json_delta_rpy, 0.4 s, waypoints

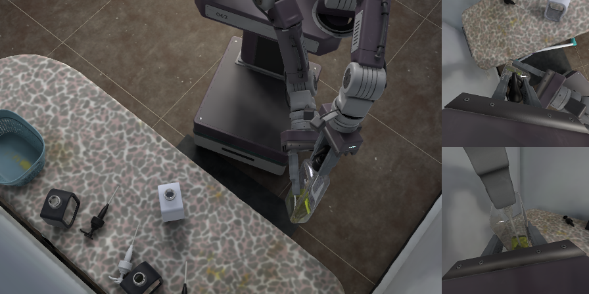R 558 266 873, 88 39 -27, 44 -88 17, 51. L 523 267 969, 30 -4 -95, -76 -62 -21, 32. Camera 1037 195 2107, -38 -12 -92, -36 93 2

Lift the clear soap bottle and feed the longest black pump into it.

{"right": {"position": {"x": -0.9, "y": -0.1, "z": 2.4}, "rotation": {"roll": 0.1, "pitch": -0.1, "yaw": 0.0}, "grip": 0.42}, "left": {"position": {"x": -0.3, "y": -0.4, "z": -3.2}, "rotation": {"roll": 14.8, "pitch": 4.8, "yaw": -49.7}, "grip": 0.23}}
